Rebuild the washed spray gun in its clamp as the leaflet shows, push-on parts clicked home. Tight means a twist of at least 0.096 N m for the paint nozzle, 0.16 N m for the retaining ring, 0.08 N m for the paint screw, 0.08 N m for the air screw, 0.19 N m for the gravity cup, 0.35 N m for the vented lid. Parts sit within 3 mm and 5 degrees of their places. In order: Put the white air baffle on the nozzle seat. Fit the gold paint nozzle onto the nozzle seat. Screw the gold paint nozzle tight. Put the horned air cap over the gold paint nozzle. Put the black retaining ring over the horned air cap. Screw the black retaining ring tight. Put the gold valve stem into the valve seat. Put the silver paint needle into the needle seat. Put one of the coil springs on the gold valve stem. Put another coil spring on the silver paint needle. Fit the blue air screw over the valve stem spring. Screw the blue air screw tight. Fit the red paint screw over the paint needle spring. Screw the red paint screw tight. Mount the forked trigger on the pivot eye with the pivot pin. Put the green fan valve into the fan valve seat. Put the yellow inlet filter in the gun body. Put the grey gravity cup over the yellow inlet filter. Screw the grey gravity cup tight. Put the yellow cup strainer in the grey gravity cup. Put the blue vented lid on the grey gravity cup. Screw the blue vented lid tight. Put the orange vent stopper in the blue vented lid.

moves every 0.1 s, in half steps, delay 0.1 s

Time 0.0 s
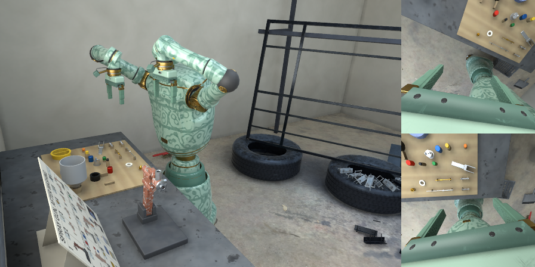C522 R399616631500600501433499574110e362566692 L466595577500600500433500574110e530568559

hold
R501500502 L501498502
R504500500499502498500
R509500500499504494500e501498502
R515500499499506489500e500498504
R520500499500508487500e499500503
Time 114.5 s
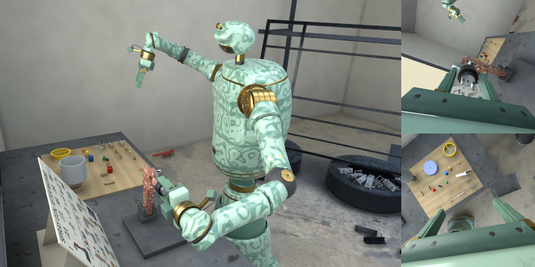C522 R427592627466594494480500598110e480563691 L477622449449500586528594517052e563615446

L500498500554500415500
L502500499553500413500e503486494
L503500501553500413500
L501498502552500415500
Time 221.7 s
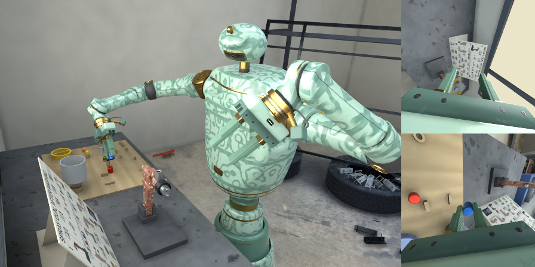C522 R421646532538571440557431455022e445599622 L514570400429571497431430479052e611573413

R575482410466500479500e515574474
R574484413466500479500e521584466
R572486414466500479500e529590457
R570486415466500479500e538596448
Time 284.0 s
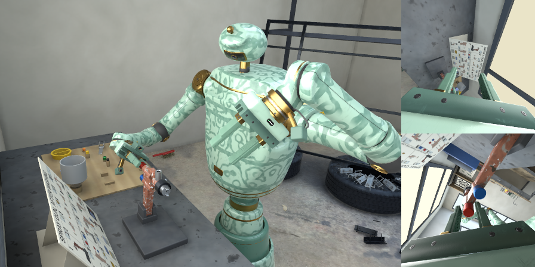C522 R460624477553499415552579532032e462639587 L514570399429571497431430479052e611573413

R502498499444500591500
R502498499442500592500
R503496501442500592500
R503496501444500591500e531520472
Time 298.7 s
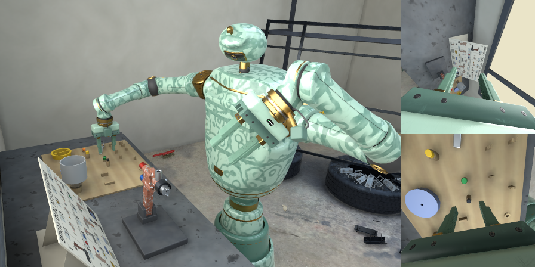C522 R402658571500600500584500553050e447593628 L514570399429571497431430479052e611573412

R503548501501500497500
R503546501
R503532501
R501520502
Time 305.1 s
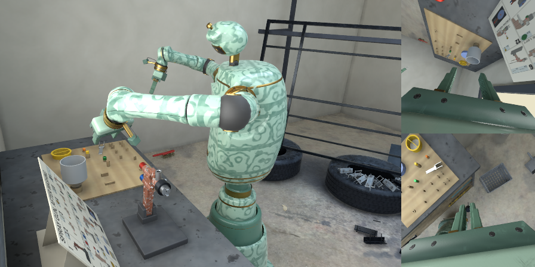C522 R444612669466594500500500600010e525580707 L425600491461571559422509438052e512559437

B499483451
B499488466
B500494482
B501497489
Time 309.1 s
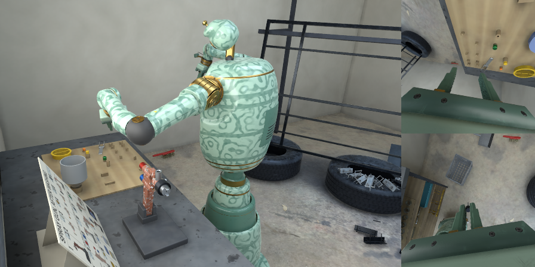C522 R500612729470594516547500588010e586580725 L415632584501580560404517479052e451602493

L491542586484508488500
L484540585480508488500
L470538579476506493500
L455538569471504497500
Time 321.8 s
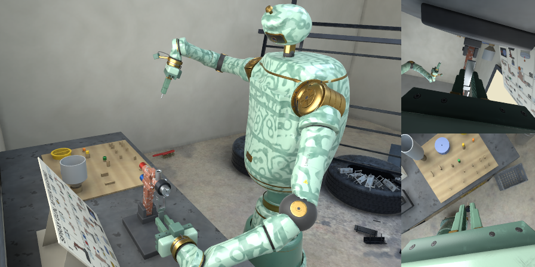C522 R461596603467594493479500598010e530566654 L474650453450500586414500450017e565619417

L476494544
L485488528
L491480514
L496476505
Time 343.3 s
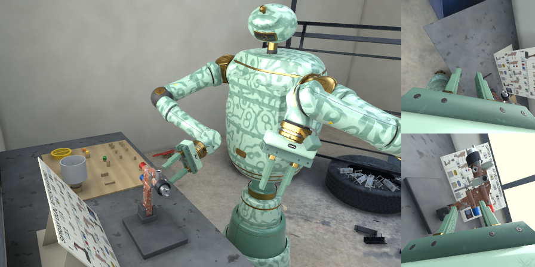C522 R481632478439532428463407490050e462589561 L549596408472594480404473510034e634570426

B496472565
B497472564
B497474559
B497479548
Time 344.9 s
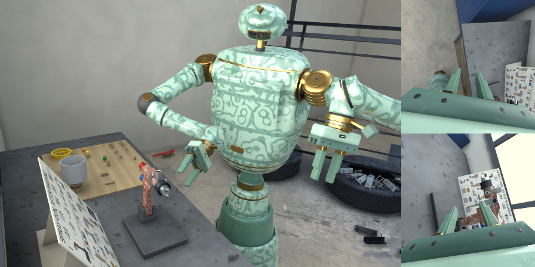C522 R491632477455540421459411478050e452594552 L579596421479594473405473483034e655569458

R460514553516528483500e488526538
R457518552516528483500e488524541
R451522553517528484500e487518543
R448524555517528484500e483510545
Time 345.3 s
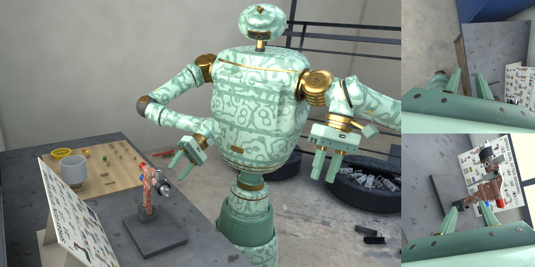C522 R482635489446556437443421478050e449598561 L579596421479594473405473483034e655569458

R446526556516528483500
R445530559516528483500
R443532562516526483500
R442532565515526481500e473484555
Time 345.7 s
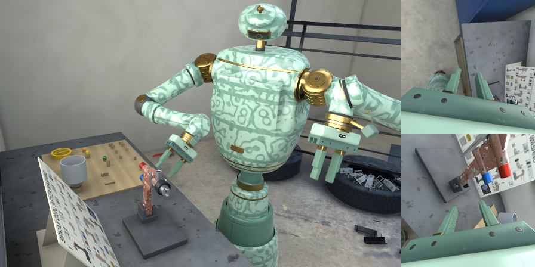C522 R471642501444570456429432482050e444599573 L579596421479594473405473483034e655569458

R440534570516526480500
R439534573517526482500
R439534578517524482500
R441534581515524481500
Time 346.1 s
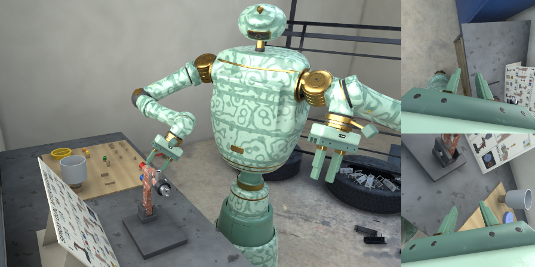C522 R458649517448582476417445489050e439594587 L579596421479594473405473483034e655570458

R441530586514524479500
R441526586514524479500
R442524587512524480500
R443520589510524481500
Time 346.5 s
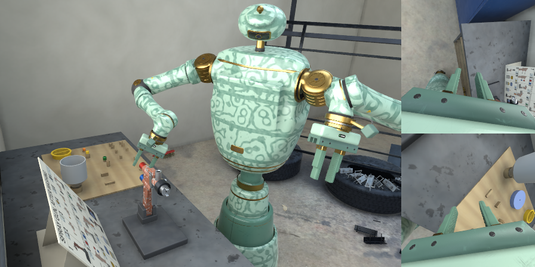C522 R445656535459591494409459500050e437587605 L579596421479594473405473483034e655570458

R443514589510522481500
R443508589509520479500
R443504589508520480500
R442498587506522481500
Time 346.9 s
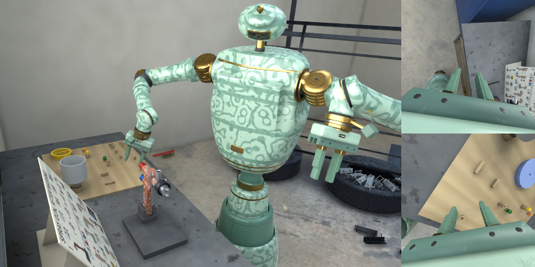C522 R432659555474596506405473513050e439578621 L579596421479594473405473483034e655570458

R439492582503520480500
R436490579501520481500
R429488572498520483500
R422488562493518483500
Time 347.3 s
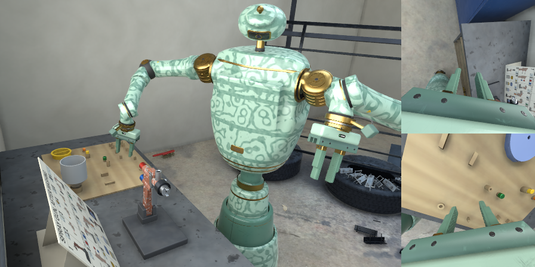C522 R418658573489599511405487528050e442570631 L579596421479594473405473483034e655570458

R413496546491516487500
R411508529488516490500
R422522514486518496500
R441528504488516499500
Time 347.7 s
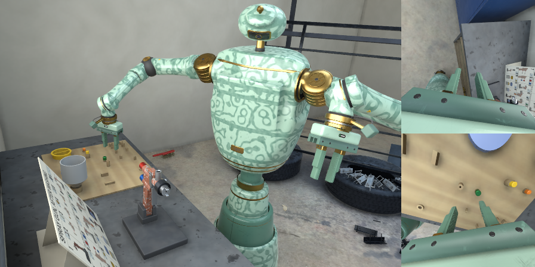C522 R400658582500600504409499541050e441572629 L579596421479594473405473483034e655570458

R470518500494510501500
R492506498
hold
hold
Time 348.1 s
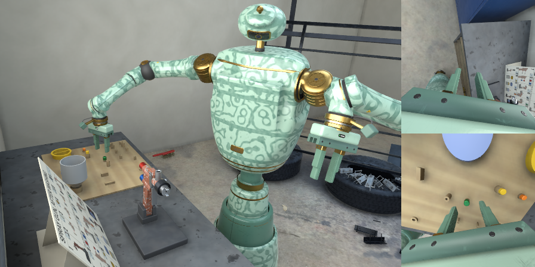C522 R394662582501600500412501547050e440574627 L579596421479594473405474483034e655570458

hold
R501500502
R505514504500500500481
R510542506502498499500
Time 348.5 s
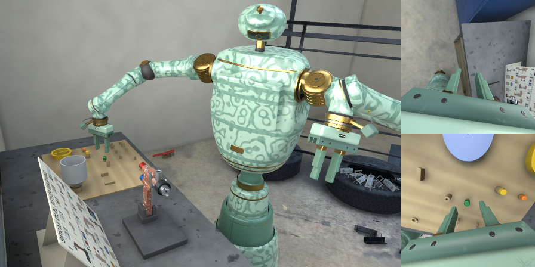C522 R394662582500600500412500547050e440574627 L579596421479594473405474483034e655570458

R510552506e496514484
R506540503
R501524502
R503518501
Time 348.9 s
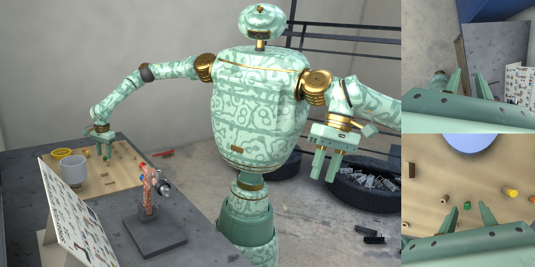C522 R395672583501600501411501546031e440577624 L579596421479594473405474483034e655569458

R500510500
hold
hold
R500498500500500500469
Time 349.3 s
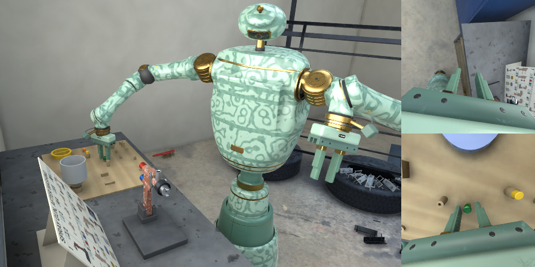C522 R395674583501600501411501546031e440578623 L579596421479594473405474483034e655569458

hold
hold
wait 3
R500492500
R500482500
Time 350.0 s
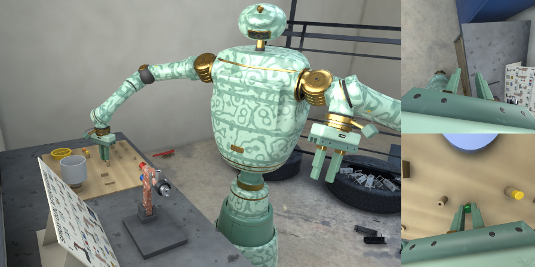C522 R396673583501600501411501546015e440578623 L579596421479594473405474483034e655569458

R500470500
R504462495
R521454475494490510500
R538448453490480519500
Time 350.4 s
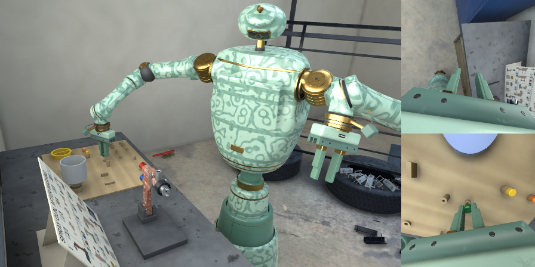C522 R396667582499600500411500546015e441573628 L579596421479594473405474483034e655569458

R553448438487478523500
R560456430487478523500
R564464428488478524500
R565466427488478524500
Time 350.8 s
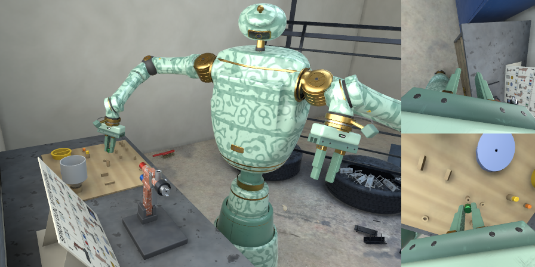C522 R408656568482598489406486530015e443568633 L579596421479594473405474483034e655569458

R567468426491478525500
R565472427492478527500
R566474424492478527500
R567476426493480526500
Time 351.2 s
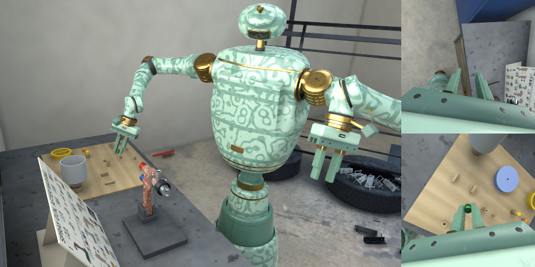C522 R422649552466591478406469516015e442571630 L579596421479594473405474483034e655569458

R567478426494480528500
R566478424495480530500e482548432
R568478423496482531500e484554418
R566478424496482531500
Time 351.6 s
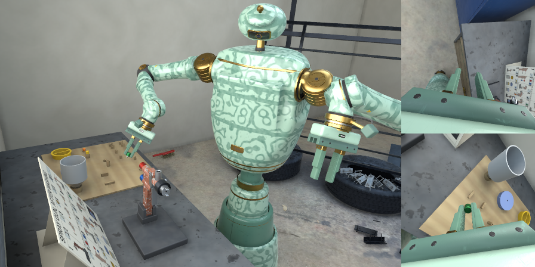C522 R437644535451581468414449504015e438582615 L579596421479594473405474483034e655569458

R566478424498484530500
R568480423499484532500
R568480423499484532500
R566480424500486534500e534564394
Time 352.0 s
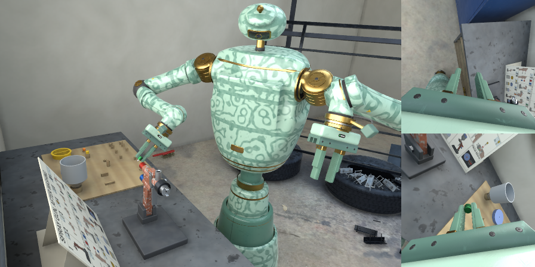C522 R451639518438567459428430495015e441598593 L579596421479594473405474483034e655569458

R565480422500486534500
R564478421502488533500
R564478421502488533500
R562480421501488536500e560530409
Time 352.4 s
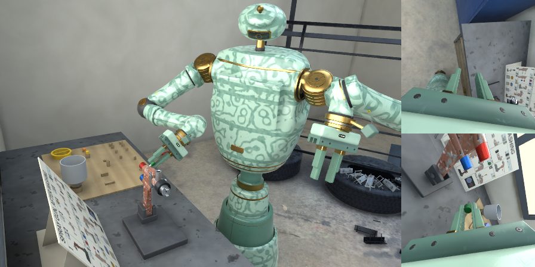C522 R466635500427550453449415488015e452610571 L579596421479594473405474483034e655569458

R560480421501490536500e560514409
R560478416503492535500e561502411
R557480415504492534500e560488412
R552480415504492534500
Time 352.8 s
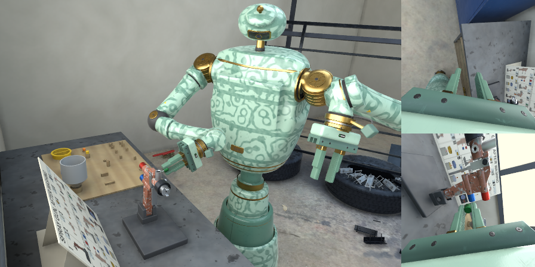C522 R479630482420530449474405484015e467611551 L579596421479594473405474483034e655569458

R541480419504494534500
R530482425504494534500
R517484439504494534500
R504486457503496532500
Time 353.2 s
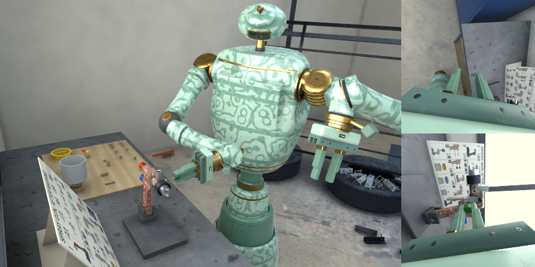C522 R488626464416510446501402480015e478605536 L579596421479594473405474483034e655570458

R497492477503498519500
hold
hold
hold
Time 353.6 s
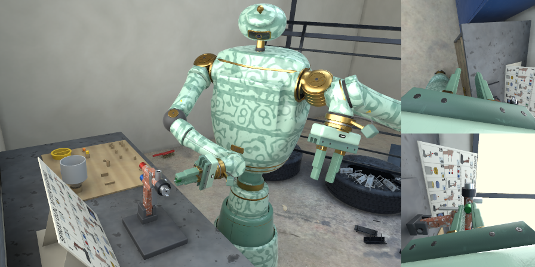C522 R488625460416501445513403479015e479602533 L579596421479594473405474483034e655569458

hold
hold
R489496501500502500500
R479496500500504500500e490488498
R478496496
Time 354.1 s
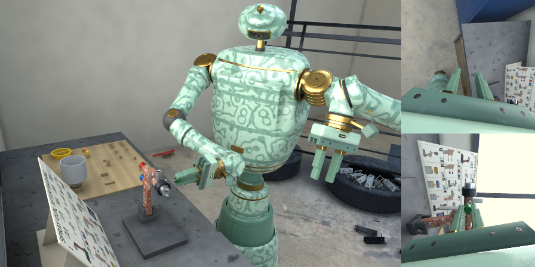C522 R486624460416501446513403479015e478601533 L579596421479594473405473483034e655569458

R480498492
R486500491
R490500494
R493500495
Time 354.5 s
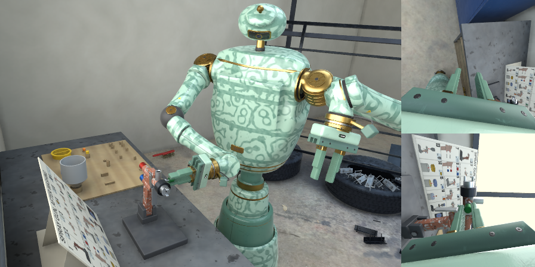C522 R482624458415501447513403479015e477599532 L579596421479594473405474483034e655569458

R491498496
hold
R494500497
hold
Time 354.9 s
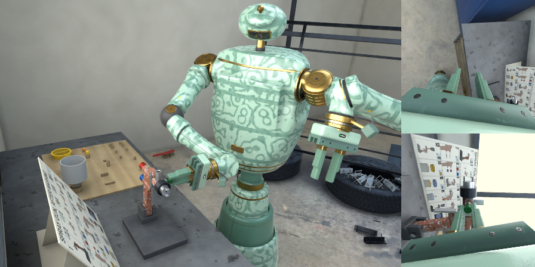C522 R482624458415501447513403479015e477598532 L579596421479594473405473483034e655569458

hold
R491500496
R490500494506500503500
R489500492538500525500
R490500494572500546500e500462479
R492498493585500554500e500452475
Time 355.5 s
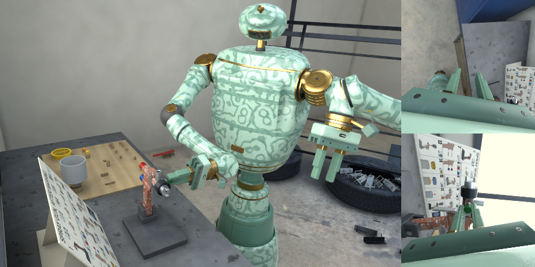C522 R481624458415500447525412460015e477595530 L579596421479594473405473483034e655569458

R493498495584500551500e504456478
R493498495551500532500
R493498495518498513500
hold
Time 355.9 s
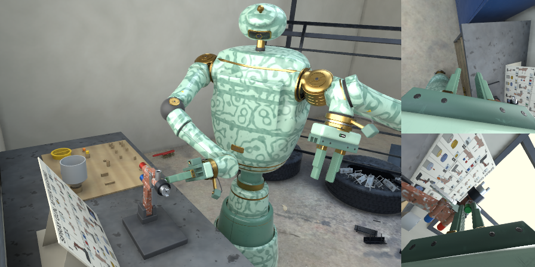C522 R481624457415500447546450427015e478590527 L579596421479594473405473483034e655569458

hold
R490498494500500500500
R489498492494500497500
R487500493463500477500
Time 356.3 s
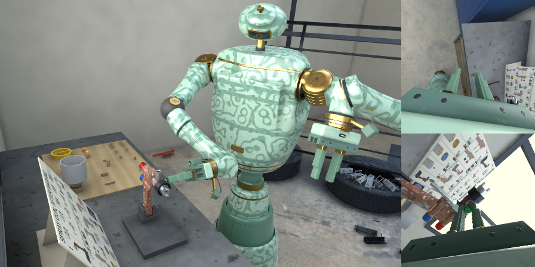C522 R481624457415501447546449427015e478590528 L579596422479594473405473483034e655569458

R487500493429500456500
R487500493415500446500e492528515
R493500495415500448500e495526516
R494500497446500467500e497516511
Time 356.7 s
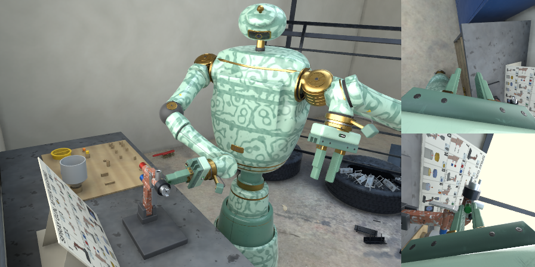C522 R480624457415501447518406471015e477596531 L579596421479594473405473483034e655569458

hold
R494500497496500497500
hold
hold
R491500496
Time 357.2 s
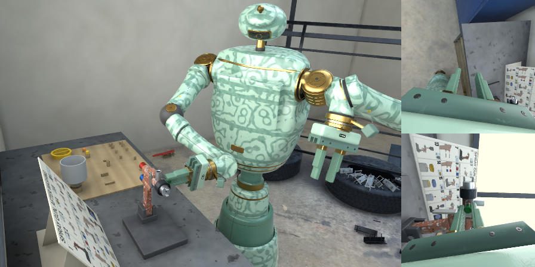C522 R480624457415501447513403479015e477597532 L579596421479594473405473483034e655569458

R489500492506500503500
R489500492537500523500
R489500492572500546500e499462480
R489498492588500555500e503454476
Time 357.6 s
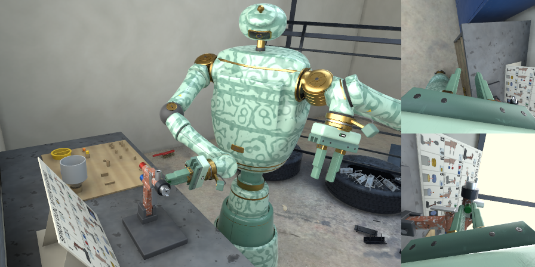C522 R480624457416500447529416453015e477594530 L579596422479594473405473483034e655570458

R489498492585500552500e504456478
R489498492552500534500e503470485
Re500486496
hold
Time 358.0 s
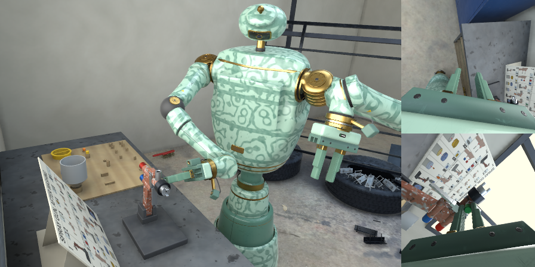C522 R480624457415501447546451426015e478589527 L579596421479594473405473483034e655570458

hold
R497498499
R505498504
R506498503
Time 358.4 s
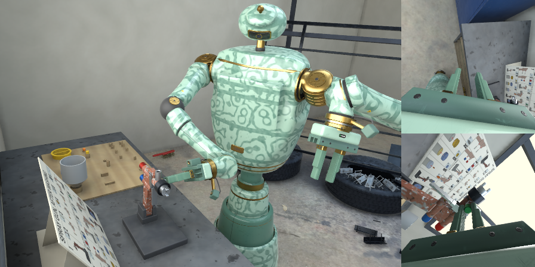C522 R480624457415501447546451426015e477590527 L579596421479594473405474483034e655569458

R506498503
hold
hold
R504498503500500500516
hold
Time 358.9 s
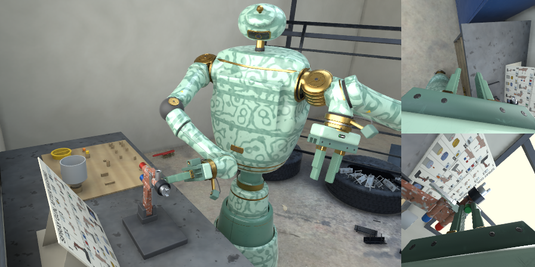C522 R480624457415501447546451426015e478589527 L579596421479594473405474483034e655569458

R511500508
R517500511
R522500516
R526500518
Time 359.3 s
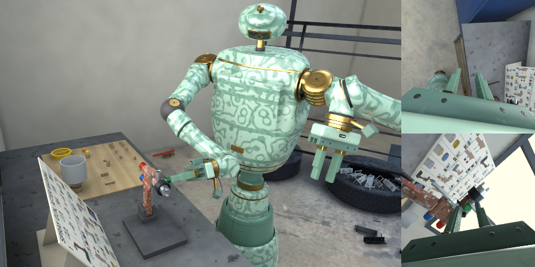C522 R483624459415501447546451426031e478593529 L579596421479594473405474483034e655569458

R517500511
hold
hold
hold
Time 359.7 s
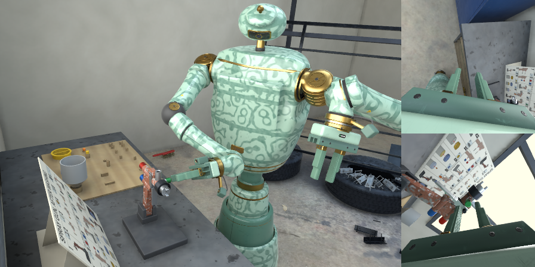C522 R486624460415501447546451426031e479595529 L579596421479594473405474483034e655569458

R488496541500500487519
R472490580497500472500e428556577
R452490593494502467500e423566602
R439492594495504469500e432556606
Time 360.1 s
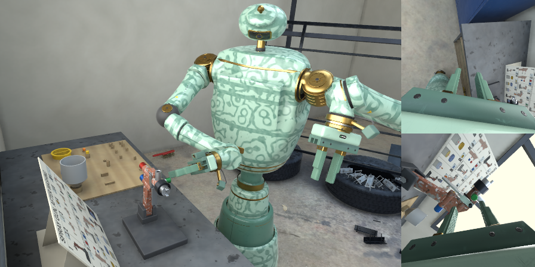C522 R483623471416512446539444427050e467604543 L579596421478594473405473483034e655569458

R434496589495506469500e437542608
R431500587495508469500e446530611
R426502587495508469500e447512610
R423504586495508469500e441486606
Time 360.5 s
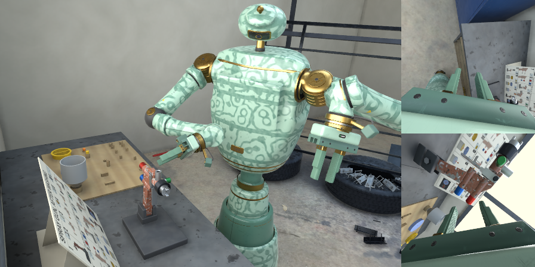C522 R468623490420531449520434428050e454609567 L579596421478594473405473483034e655569458

R424506583497510470500e438464601
R425506581497510470500
R422508580497510468500
R422508580499512469500
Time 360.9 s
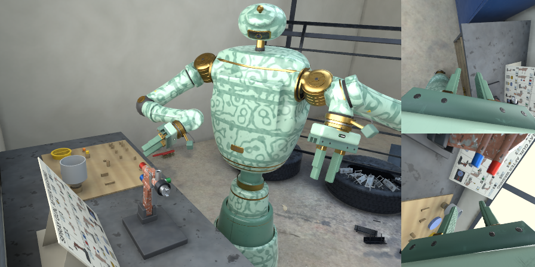C522 R452624508426548453499429429050e441598590 L579596421478594473405473483034e655569458

R424510579499512469500
R423512577499514469500
R423512577499514469500
R423512577500514470500
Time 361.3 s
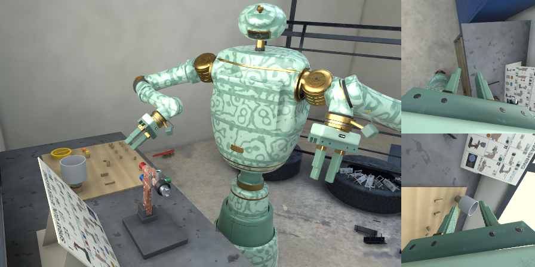C522 R435627526435564460476432431050e438582615 L579596421478594473405473483034e655569458

R423514577500514470500
R425516576500516470500
R424516574500516470500
R422518575503516471500
